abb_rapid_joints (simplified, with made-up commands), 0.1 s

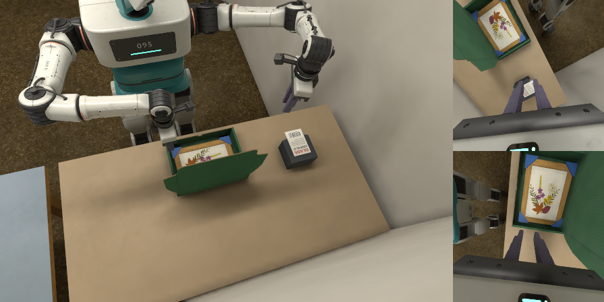R joints 103 13 -94 96 -78 88 -8, 408 8 1026, 0 1 -100, 100 1 0, 29. L joints 119 65 -91 88 102 -116 -86, 430 417 1168, 0 -1 -100, -93 36 0, 26. Torso joints 399. Base. Camera 855 -7 1959, -36 20 -91, 28 95 10
T_ROB_R: MoveAbsJ [102.8,12.7,-93.6,96.0,-77.8,87.5,-7.9], v10, fine, tool0;
T_ROB_R: g_MoveTo 29.0;
T_ROB_L: MoveAbsJ [118.9,65.5,-91.0,87.9,102.4,-115.5,-85.9], v10, fine, tool0;
T_ROB_L: g_MoveTo 26.4;
Set_torso [399.0];
Set_base [0.0,0.0,0.0];

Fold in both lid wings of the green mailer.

T_ROB_R: MoveAbsJ [104.5,19.0,-92.7,95.9,-76.2,90.6,-14.0], v400, fine, tool0;
T_ROB_L: MoveAbsJ [126.2,56.9,-99.1,77.1,104.9,-114.9,-83.7], v500, fine, tool0;
